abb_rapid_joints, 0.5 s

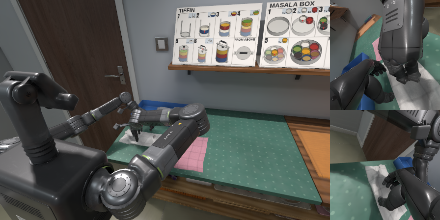R joints 105 23 -110 106 61 -46 56, 485 25 839, 0 0 -100, 74 67 0, 36, tips 15 21 124, 21 72 125, 4 73 125, -12 73 122, -28 74 109. L joints 73 13 -54 60 83 -78 -52, 589 18 828, 0 0 -100, -5 100 0, 66, tips 15 -7 124, 21 -87 125, 4 -87 125, -13 -88 121, -28 -89 109. Torso joints 217. Base. Camera -145 -432 1509, 77 32 -55, 34 -94 -7
T_ROB_R: MoveAbsJ [104.9,23.4,-110.4,106.1,60.8,-45.8,56.3], vmax, fine, tool0;
T_ROB_R: g_MoveTo 36.2;
T_ROB_R: Set_thumb [15.3,21.3,124.1];
T_ROB_R: Set_index [21.3,72.4,125.2];
T_ROB_R: Set_middle [4.2,72.8,125.1];
T_ROB_R: Set_ring [-12.3,72.7,121.6];
T_ROB_R: Set_little [-27.9,74.4,109.1];
T_ROB_L: MoveAbsJ [72.8,13.4,-53.9,60.2,83.0,-78.4,-51.5], vmax, fine, tool0;
T_ROB_L: g_MoveTo 65.5;
T_ROB_L: Set_thumb [15.4,-6.6,123.9];
T_ROB_L: Set_index [21.1,-87.1,124.9];
T_ROB_L: Set_middle [3.7,-87.2,125.3];
T_ROB_L: Set_ring [-12.6,-87.7,121.4];
T_ROB_L: Set_little [-27.8,-89.0,109.3];
Set_torso [217.5];
Set_base [0.0,0.0,0.0];

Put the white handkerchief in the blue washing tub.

T_ROB_R: MoveAbsJ [102.2,23.0,-111.3,105.3,58.2,-44.9,56.7], vmax, fine, tool0;
T_ROB_R: Set_thumb [15.2,21.4,124.1];
T_ROB_R: Set_index [21.3,72.2,125.2];
T_ROB_R: Set_middle [4.3,73.0,125.2];
T_ROB_R: Set_ring [-12.7,73.0,121.9];
T_ROB_R: Set_little [-28.0,74.4,109.1];
T_ROB_L: MoveAbsJ [71.3,13.2,-54.0,59.3,82.5,-77.0,-53.2], vmax, fine, tool0;
T_ROB_L: g_MoveTo 65.7;
T_ROB_L: Set_thumb [15.9,-5.8,123.5];
T_ROB_L: Set_index [21.0,-88.1,124.8];
T_ROB_L: Set_ring [-12.5,-87.8,121.3];
T_ROB_L: Set_little [-28.2,-88.4,109.9];
Set_torso [216.0];
Set_base [0.1,0.0,0.0];
